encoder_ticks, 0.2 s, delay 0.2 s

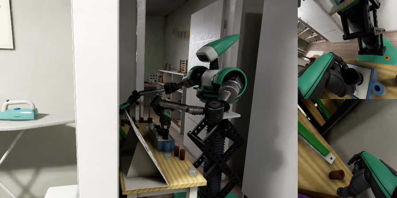R joints 54 52 -55 78 43 -53 17, 617 -382 81, 2 -25 -97, 99 10 -1, 48, tips 15 4 125, 15 90 125, 6 44 74, -10 40 66, -21 39 60. L joints 61 39 -63 91 102 -95 -90, 408 113 123, 1 0 -100, 75 67 0, 29, tips 15 -15 124, 16 -73 125, 6 -45 63, -10 -42 56, -22 -42 51. Torso joints 290. Base. Camera 826 1310 549, -24 -95 -18, -97 24 3
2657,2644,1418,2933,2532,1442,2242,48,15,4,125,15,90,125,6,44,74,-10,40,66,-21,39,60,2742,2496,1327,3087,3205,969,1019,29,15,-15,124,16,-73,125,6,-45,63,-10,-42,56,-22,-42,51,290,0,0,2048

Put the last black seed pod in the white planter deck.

2654,2640,1419,2926,2523,1450,2250,48,15,4,125,15,90,125,6,44,74,-10,40,66,-22,39,59,2743,2496,1327,3086,3205,969,1019,13,16,-34,121,17,-55,121,6,-44,63,-10,-43,56,-21,-41,51,290,0,0,2048
